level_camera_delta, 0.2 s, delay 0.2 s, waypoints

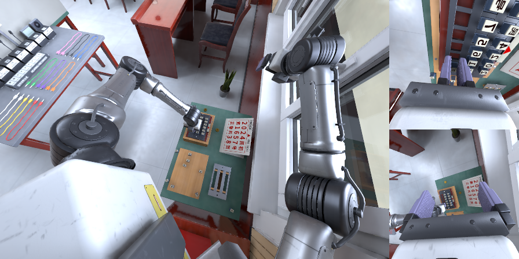R 286 357 373, 5 82 57, 91 19 -36, 94. L -12 770 320, 1 100 1, 96 0 -28, 16. Base. Head 57 68. Camera 876, 0 93 38, 100 0 0

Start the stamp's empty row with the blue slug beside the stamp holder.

R500500499500500500500 L494504494498501501492 B500500500 E498500
